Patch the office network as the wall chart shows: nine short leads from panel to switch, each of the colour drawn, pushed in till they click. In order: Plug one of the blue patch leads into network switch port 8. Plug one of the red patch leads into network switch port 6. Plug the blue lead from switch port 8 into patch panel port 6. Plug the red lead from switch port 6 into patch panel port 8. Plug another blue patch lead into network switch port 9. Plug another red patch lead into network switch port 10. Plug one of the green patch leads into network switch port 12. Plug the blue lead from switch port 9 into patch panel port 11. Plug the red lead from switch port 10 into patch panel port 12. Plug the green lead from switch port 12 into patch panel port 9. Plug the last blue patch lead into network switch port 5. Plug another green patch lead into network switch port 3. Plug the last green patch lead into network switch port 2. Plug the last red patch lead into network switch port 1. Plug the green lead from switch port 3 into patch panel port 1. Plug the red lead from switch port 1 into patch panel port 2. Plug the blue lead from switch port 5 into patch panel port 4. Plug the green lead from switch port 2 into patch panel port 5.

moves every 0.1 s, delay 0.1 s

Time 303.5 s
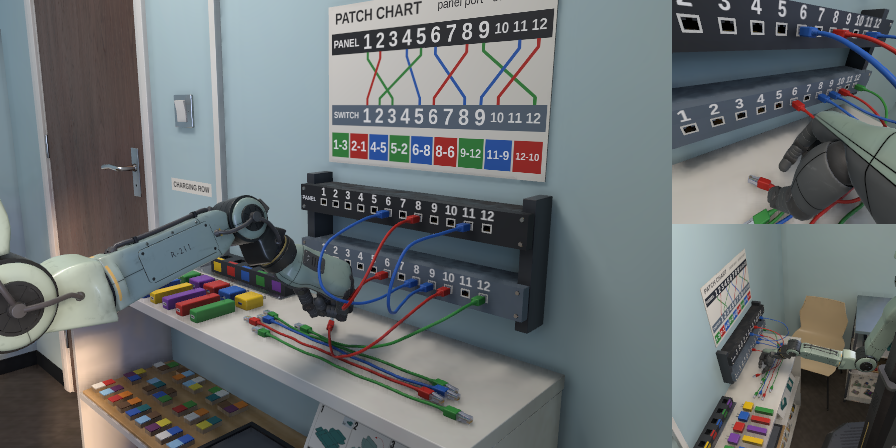C511 R498584500503586552600500493012t520534649i520579650m508552589r486548580e409545403

hold
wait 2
R500499500e501505500
Re501510501
Re501514501
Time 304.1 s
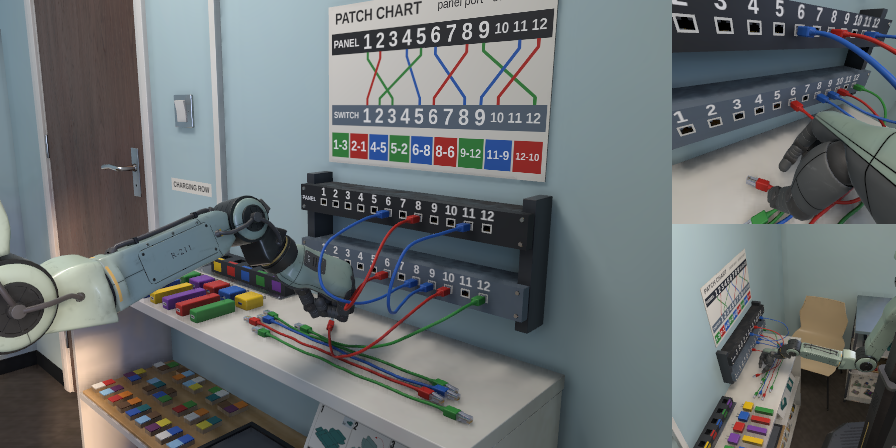C511 R498584500504586552600500493012t520534649i520579650m508552589r486548580e409547404

Re502515502
Re502516502
R500500500e502514502
Re502510501
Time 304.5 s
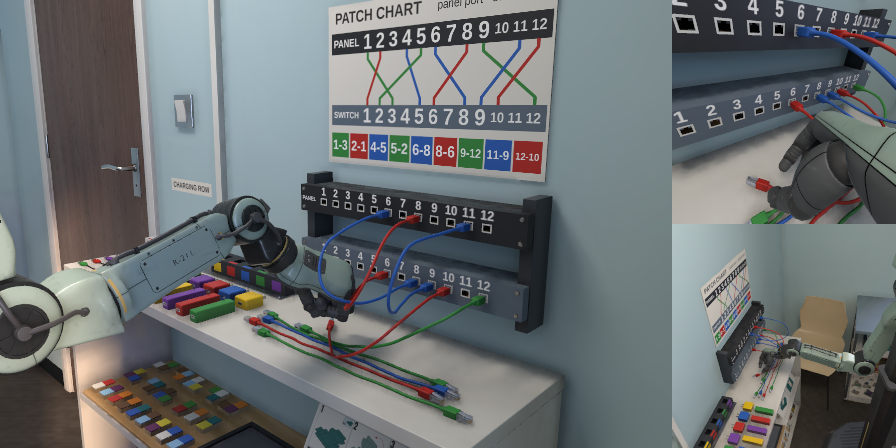C511 R498584500504586552600500493012t520534649i520579650m508552589r486548580e410554404

hold
hold
R500502501
R501506509
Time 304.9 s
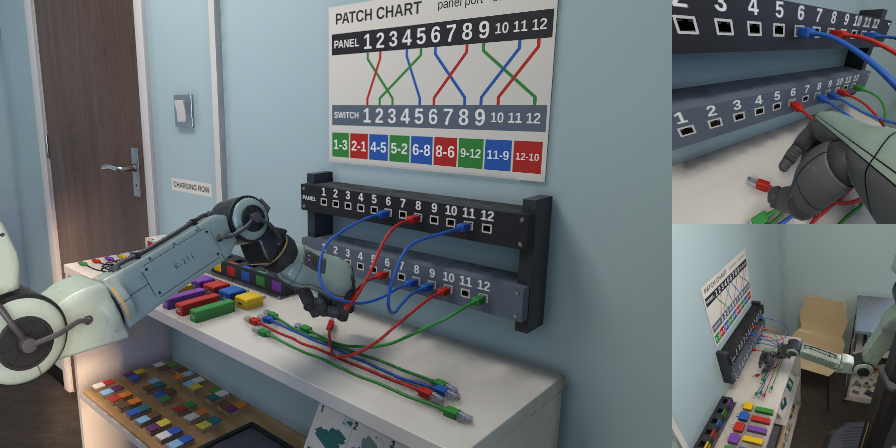C511 R498584500504586552600500493012t520534649i520579650m508552589r486548580e410555405

R502510517
R502514519499499500500
R502516515
R501513509
